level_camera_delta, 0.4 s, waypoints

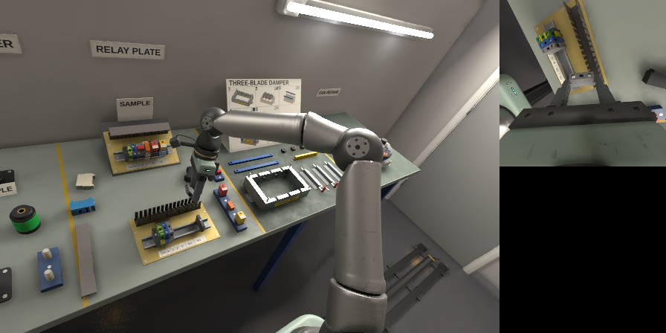R -9 593 536, -7 96 -28, -26 26 93, 49. Camera 696, 17 64 75, 96 -26 0

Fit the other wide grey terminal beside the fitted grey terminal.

R490512436495483563491
